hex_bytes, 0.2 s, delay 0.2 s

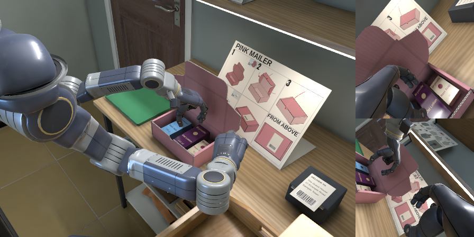R 139 601 577, 38 79 49, 7 -55 83, 43, tips 15 18 124, 23 76 125, 6 76 125, -10 40 66, -21 39 59. L 39 659 791, 0 100 7, -93 3 -36, 53, tips 15 -12 125, 24 -80 126, 6 -80 125, -10 -40 66, -21 -39 60. Base. Camera 789, 0 63 77, 100 1 0

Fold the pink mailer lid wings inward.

7E08A681D7F988A6AE8C28008008008008008008008008008008008008008008006B88DD739854784ABE95480080380A80080C80A8008128098008098017FF7FF806800800800
